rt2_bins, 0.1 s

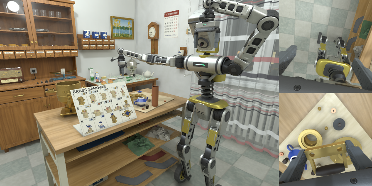R 363 -660 279, 0 0 -100, -31 -95 0, 76. L 309 147 527, 0 0 -100, 0 -100 0, 110. Base. Camera 1168 679 524, -58 -77 -27, -80 61 -1

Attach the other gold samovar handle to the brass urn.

0 128 128 128 128 128 128 103 128 128 128 128 128 128 0 129 128 128
